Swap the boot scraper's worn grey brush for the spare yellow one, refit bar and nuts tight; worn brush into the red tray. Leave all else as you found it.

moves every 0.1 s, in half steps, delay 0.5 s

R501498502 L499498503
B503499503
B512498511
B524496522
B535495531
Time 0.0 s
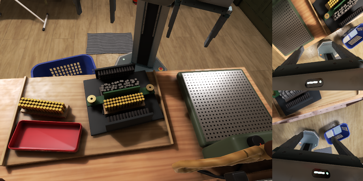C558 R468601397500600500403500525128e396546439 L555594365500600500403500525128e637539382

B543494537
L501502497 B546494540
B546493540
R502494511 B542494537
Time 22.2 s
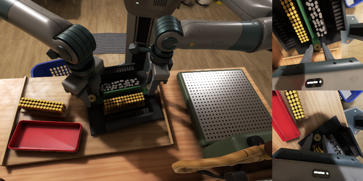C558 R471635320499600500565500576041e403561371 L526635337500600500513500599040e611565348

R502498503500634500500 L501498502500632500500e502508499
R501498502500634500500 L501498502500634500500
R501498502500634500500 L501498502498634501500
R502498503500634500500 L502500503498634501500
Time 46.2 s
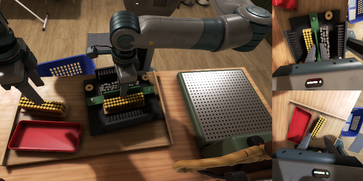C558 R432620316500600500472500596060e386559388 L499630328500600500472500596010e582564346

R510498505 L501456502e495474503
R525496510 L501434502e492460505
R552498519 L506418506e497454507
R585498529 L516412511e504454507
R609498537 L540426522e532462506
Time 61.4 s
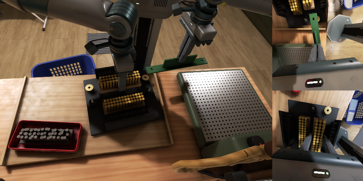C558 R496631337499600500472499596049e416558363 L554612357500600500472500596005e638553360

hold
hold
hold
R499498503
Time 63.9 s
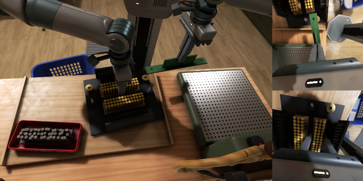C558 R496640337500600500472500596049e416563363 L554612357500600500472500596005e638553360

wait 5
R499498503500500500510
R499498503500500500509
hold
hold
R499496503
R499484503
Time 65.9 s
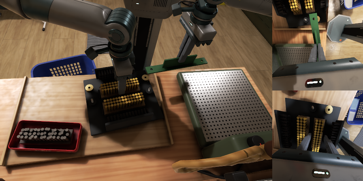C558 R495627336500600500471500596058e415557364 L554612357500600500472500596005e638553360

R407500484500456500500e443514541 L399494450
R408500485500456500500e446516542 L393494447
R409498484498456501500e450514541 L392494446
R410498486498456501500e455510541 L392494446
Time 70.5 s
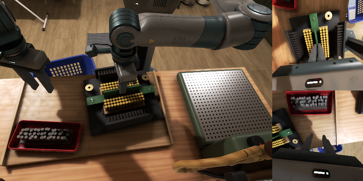C558 R431624323500600500402500519043e382564393 L499628328500600500472500596005e582563346

R516498506500498500500 L502500503
R532498513500494500500 L502498503
R559496522498488501500e516492480 L502486503
R586496531498482501500e524490471 L504472502
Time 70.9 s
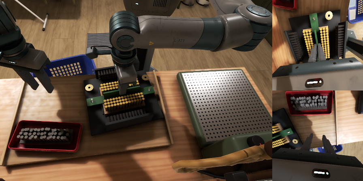C558 R431624323500600500402500519043e382564393 L499630328500600500472500596005e582563346

R607496538500480500500e534490460 L509464506500496500500
R618498543500478500500e541492453 L515466512500490500523
R617502542500478500500 L525478524500478500500
R605510538500478500500 L534488535500470500500
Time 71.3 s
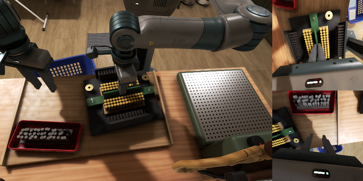C558 R435624325500600500401500515043e383563392 L499629328500600500472500596020e582563346

R575530528502480499500 L542496544500462500500
R545546519502484499500 L546496549501460502500
R520546509 L546498549503458501500
R508534505 L547498548502458499500e545488504
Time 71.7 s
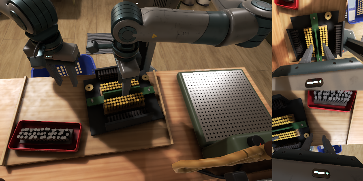C558 R455624332499600499400499502043e389561384 L501624330500600500466500594043e584560346

R504518502499498498500 L549498547502458499500
L548498550500458500500
R501500502 L548498550500458500500
L547502548502458499500
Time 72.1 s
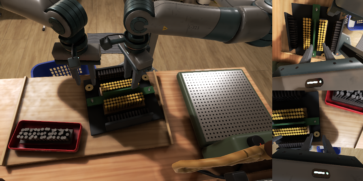C558 R465631335499600500400499492043e393564380 L508623338499600500444500583043e593559346

L541512542502458499500
L533526533502460499500
L521540522500468500500
L512546511501474502500
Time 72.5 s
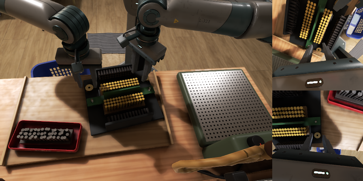C558 R465634335500600500400500491043e393566380 L516623346500600499425500566043e602556348

L506540506501482502500
L502526503
L501512502500496500500
R502498503 L501506502
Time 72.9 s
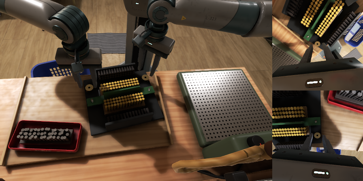C558 R465634335500600500400500491043e393566380 L522629352500600500410500544043e607557348

L501502502
hold
hold
R503506501 L502506503
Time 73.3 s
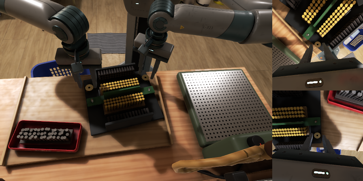C558 R465634335500600500400500491043e393566380 L523633352500600500407500538043e608561348

R504516502 L502516503
R504528502 L502528503
R504532502 L501532502
R501528502 L503528501
R501520502 L503520501
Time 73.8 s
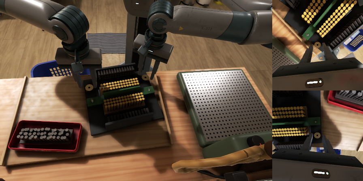C558 R465634335500600500400500491043e393566380 L523634352500600500407500538043e608561348

L502510503
R502504503 L502504503
hold
L501500502
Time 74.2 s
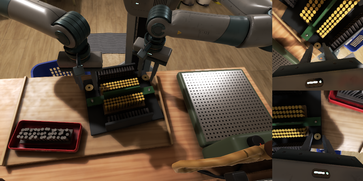C558 R465640335500600500400500491043e393569379 L523640352500600500407500538043e607565347

R501500502501500502460 L501500502500498500460
R501498502501500502460 L501498502500498500460
R504498502500500500460e503492498 L501498502500500500460
R504498502e503494498 L501498502500500500490e500494500
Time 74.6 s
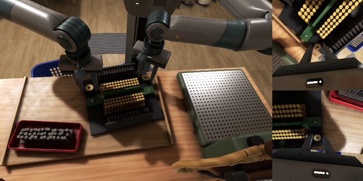C558 R465641335500600500400500491043e393570379 L523641353500600500407500538043e607566347

R502496503 L501496502500500500490e500494500
R501482502 L501482502500500500490
R501466502 L504468502
R503442498500498500500 L504444500500498500500
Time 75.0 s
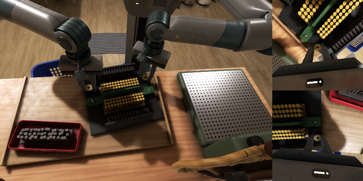C558 R465641335500600500400500491029e393570379 L523641353500600500407500537028e607566347

R507428493500494500500 L506430494500494500500
R514438477501482502500 L507438474500484500500
R519456459499472503500 L513458456500472500500
R522478446500464500500 L516478443500464500500
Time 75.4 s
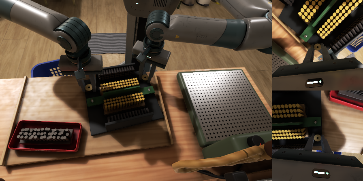C558 R465640335500600500400500491029e393568379 L522640352500600500407500537029e607564347

R523490440500462500500 L517492437500462500500
R522500448498464501500 L515500445500466500500
R519506459498470501500 L511506458497472499500
R513510475497482499500 L507512474497480499500
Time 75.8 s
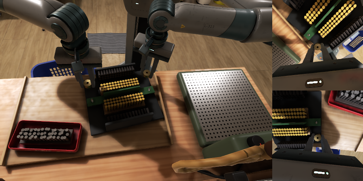C558 R467629332500600500402500482029e396563377 L523629349500600500404500529029e608558348

R507514488 L504514488
R502512496 L502512496
R501508502 L501506502
hold
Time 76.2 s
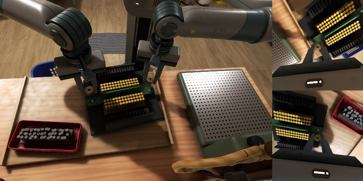C558 R470628322500600501407500463029e402564372 L526628339500600501400500510029e610558349

L502500503
hold
hold
hold
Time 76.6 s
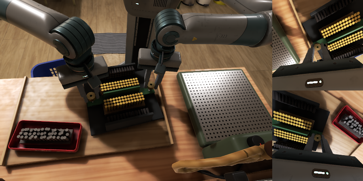C558 R471631320500600500409500458029e403565371 L526631336500600500400500503029e610560349

hold
R501500502 L502500503
R499504503 L502504506
R499508503e502498499 L502508506
R499510503e503498498 L502510503
R501508502500498500500e505504497 L501510502e502504499
R502508503 L501510502
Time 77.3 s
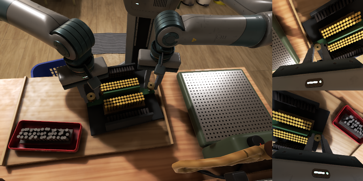C558 R471631320500600500409500458029e403566371 L526631336500600500400500503029e610560349

R502508503 L501510502
R502508503 L501510502
R501504502
hold
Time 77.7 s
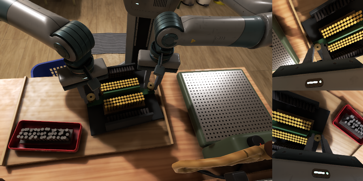C558 R471633320500600500409500458029e403566371 L526633337500600500400500503029e610561348

R501500502
hold
hold
R501500502501512502500 L501502502500510500500
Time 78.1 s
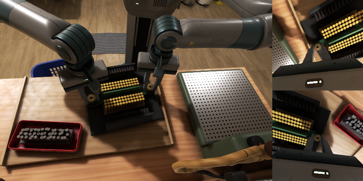C558 R471635320500600500410500457029e403567371 L526635337500600500400500503029e610561348

R501502502501526502500 L501502502500526500500
R501502502500550500500 L501502502500550500500
R501502502500574500500 L501502502500574500500
R501502502500600500500 L501504502501600502500e502512499
R501502502500618500500 L501504502501618502500
R501502502500628500500e505494497 L501504502500628500500
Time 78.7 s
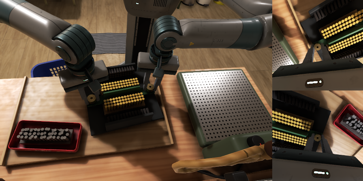C558 R471635320500600500408500460029e403567371 L526635337500600500400500507028e610562348

R501502502500632500500 L499504503498632501500
R501502502500632500500 L499504503500632500500
R501502502500632500500 L499504503500632500500e502512499
R501502502500632500500 L500504504500632500500
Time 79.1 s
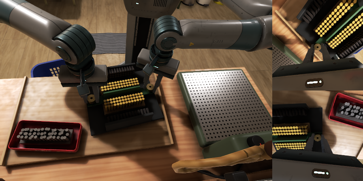C558 R471635320500600500401500517029e403567371 L526635337500600500420500560028e610563348

R501502502500632500500e505494497 L499504506500634500500
R501502502500632500500 L499504506500634500500
R501502502500632500500 L499504506500634500500
R501502502500632500500 L500504507500632500500e502512499
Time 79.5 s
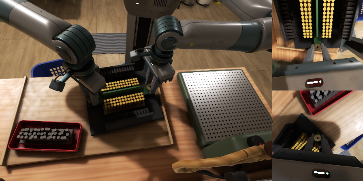C558 R471635320500600500436500577029e403565371 L526635336500600500478500598028e611565348

R501502502500634500500 L500504507500632500500
R501502502498634501500 L500504507500634500500
R501502502500632500500e507496496 L500504507500634500500
R501502502500632500500 L501504509500634500500
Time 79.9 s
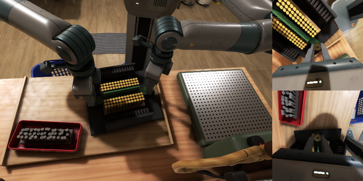C558 R471635320500600500512500599029e403564371 L526635336500600500556500583028e611567348

R501502502500632500500 L503504508500632500500e500508500
R501502502500632500500 L503504508502632499500e497506499
R501502502500630500500 L503504508502630499500e497508499
R500502500500612500500e507492496 L503504508502614499500e500510500
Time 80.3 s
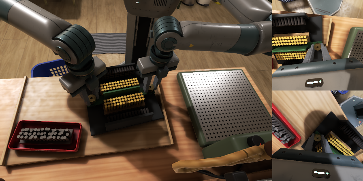C558 R471635320500600500580500559029e403563371 L526635336500600499599500516028e610568348

R500502500500590500500 L504504507502590499500
R500502500500554500500 L504504507502554499500
R500502500500526500500 L504504507502526499500
hold
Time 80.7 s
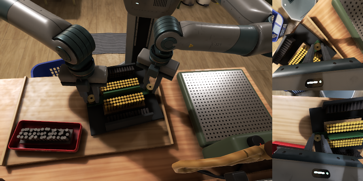C558 R471635320500600500596500473029e403562371 L526635336500600499574500432028e611569348

hold
hold
R501498502 L501498502500500500500
hold
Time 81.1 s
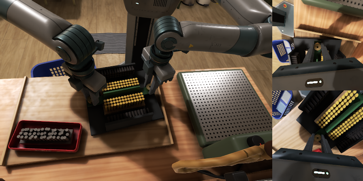C558 R471635320500600500578500438029e403560371 L526635336499600500541500409028e611569348

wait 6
R501498502500500500512 L501498502500500500512
hold
hold
hold
R502498503500494500500 L502500503500492500500
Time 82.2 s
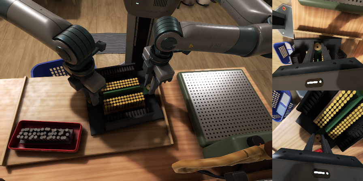C558 R471635320500600500578500437029e403560371 L526635336499600500540500408028e610569348

R502500503498472501500 L503502505500466500500
R501502502498444501500 L506504506502432499500
R501502502500418500500 L506502506502400499500
R501500502500402500500 L503500505500380500500e503496501
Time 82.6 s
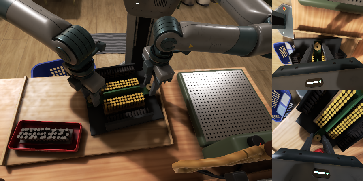C558 R471635320500600500578500437041e403560371 L526635336499600500540500408040e610569348

R501500502500396500500 L502498503500370500500
R501498502500392500500 L501498502500368500500
R501498502500392500500e505502497 L501498502500366500500
R501498502500392500500 L501498502500366500500e500494500
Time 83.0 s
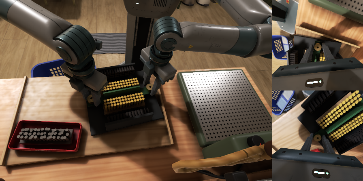C558 R471636320500600500595500469041e403561371 L526636337500600500576500435040e611570348

R502498503500392500500 L501498502500366500500
R502496503500390500500 L501498502500366500500
R502500503500390500500 L502500503500366500500e496492500
R501498502500390500500 L501500502500366500500
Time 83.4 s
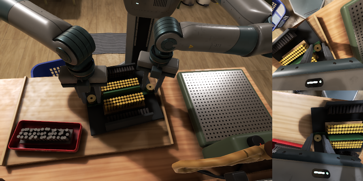C558 R471636320500600500596500526041e403563371 L526636337500600500600500500040e611569348

R501498502500392500500 L501498502500366500500
R501496502500392500500 L501496502500366500500
R501498502500392500500e506506494 L502498503500366500500
R501498502500392500500 L502498503500366500500
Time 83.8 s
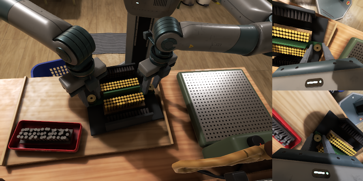C558 R471636320500600500559500581041e403563371 L526636337500600500567500574040e611568348

R501498502500390500500 L502498503500366500500
R502498503500390500500 L501500502501366502500e498490501
R501498502498390501500e503502498 L501498502501366502500
R501498502498392501500 L503498501500366500500
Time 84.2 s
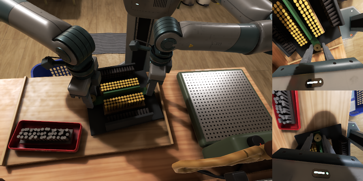C558 R471636320500600500495500600041e403565371 L526636337500600500490500600040e611566348

R501496502500392500500 L502498503500366500500
R502498503501392502500 L501498502500368500500
R504498502500392500500 L501498502501368502500
R504498502500390500500 L501498502501366502500e500494500
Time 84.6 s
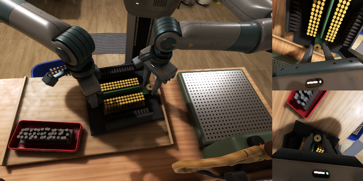C558 R471636320500600500427500569041e403566371 L526636337500600500414500551040e611564348

R501498502500390500500 L502498503500366500500
R501498502500396500500 L502498503500370500500
R501500502500410500500 L502500503500390500500e498490501
R501498502500430500500 L501498502500414500500
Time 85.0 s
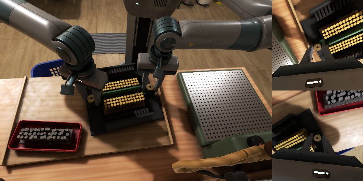C558 R471636320500600500400500508041e403567371 L526636336500600500404500472040e610563348

R502498503498458501500 L501498502500448500500
hold
hold
R501498502501500502460 L503498501500500500460
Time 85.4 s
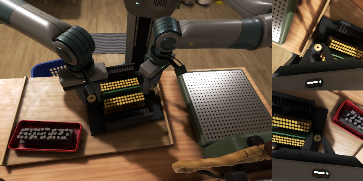C558 R471636320500600500414500450041e403568371 L526636337500600500449500414040e610561348

L503498501
hold
hold
hold
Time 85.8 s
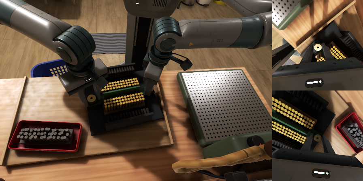C558 R471636320500600500421500439039e402568371 L526636337500600500464500407040e610559348

hold
hold
hold
R501498502500508500500 L502498503500508500500
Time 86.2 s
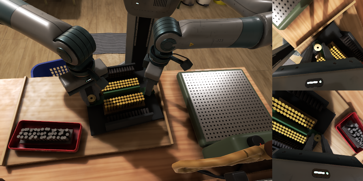C558 R471636320500600500421500439030e403568371 L526636337500600500464500407040e610559348

R501498502500536500500e503494498 L502498503500536500500
R501498502500568500500 L502498503500568500500
R501496502500600500500 L502498503500600500500
R501496502498620501500 L502496503500620500500
R500496500498632501500 L502496503500632500500e502512499
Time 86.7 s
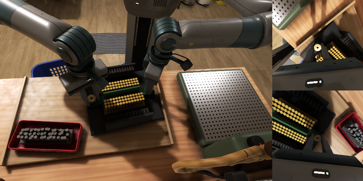C558 R471636320500600500419500441030e403568371 L526636336500600500461500408028e610559348

R500496500498636501500e505494497 L502496503500634500500
R500496500498636501500 L502496503500634500500
R500496500498636501500 L502496503500634500500
R500496500498634501500e505494497 L502496503500634500500
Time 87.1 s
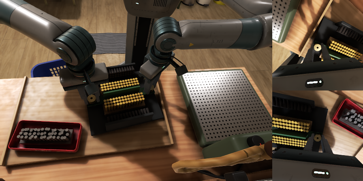C558 R471636320500600500400500498030e403567371 L526636336500600500415500448028e610562348

R500496500498636501500 L502496503500634500500
R500496500498636501500 L502498503500634500500e502510499
R500496500498636501500 L502498503500634500500
R500496500498634501500 L502498503500634500500
